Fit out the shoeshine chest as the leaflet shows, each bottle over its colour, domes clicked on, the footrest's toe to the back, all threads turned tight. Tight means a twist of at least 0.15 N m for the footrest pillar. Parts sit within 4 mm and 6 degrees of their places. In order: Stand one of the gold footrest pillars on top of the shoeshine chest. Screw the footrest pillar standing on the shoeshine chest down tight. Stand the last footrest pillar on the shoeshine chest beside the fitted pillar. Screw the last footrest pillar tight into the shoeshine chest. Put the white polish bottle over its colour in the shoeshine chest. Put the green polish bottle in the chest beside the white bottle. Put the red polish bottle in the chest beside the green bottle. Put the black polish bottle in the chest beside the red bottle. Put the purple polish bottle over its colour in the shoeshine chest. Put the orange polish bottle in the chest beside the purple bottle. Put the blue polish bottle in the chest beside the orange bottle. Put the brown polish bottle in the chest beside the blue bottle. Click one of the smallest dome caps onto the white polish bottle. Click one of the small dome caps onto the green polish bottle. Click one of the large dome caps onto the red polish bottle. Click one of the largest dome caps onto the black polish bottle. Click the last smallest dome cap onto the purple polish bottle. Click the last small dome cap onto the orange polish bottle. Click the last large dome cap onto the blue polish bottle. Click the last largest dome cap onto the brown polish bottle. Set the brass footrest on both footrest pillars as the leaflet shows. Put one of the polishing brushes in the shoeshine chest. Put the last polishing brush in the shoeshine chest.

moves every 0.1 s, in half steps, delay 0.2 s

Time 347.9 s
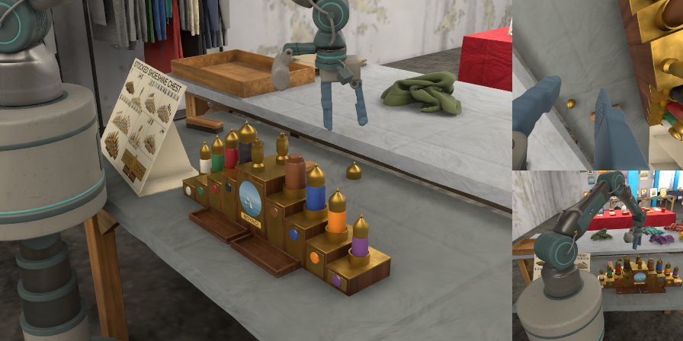C523 R538607573504599510400503506058e456491569

R534546617508528498500
R534554614510526499500
R533564609510526499500
R529574599510524499500
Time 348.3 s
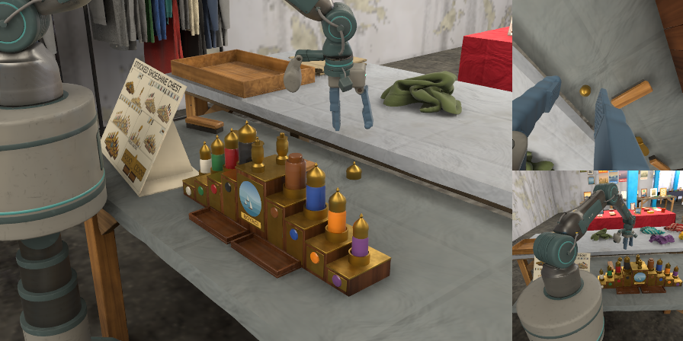C523 R546617598506599515404502527058e461504580

R521578578507518500500
R514578552506512499500
R508566529504508498500
R504550512
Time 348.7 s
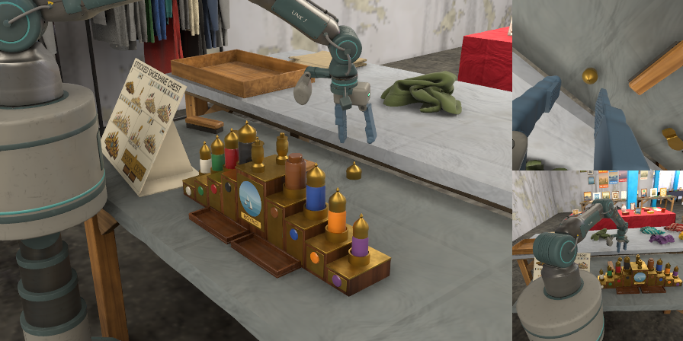C523 R552633615507598518408499540058e465523589

R501524503
R497508501
hold
hold
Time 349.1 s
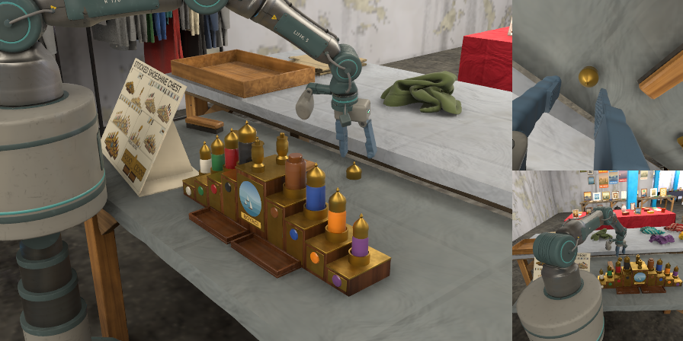C523 R552640617508598519409499541058e466529589

hold
hold
R497496498
hold
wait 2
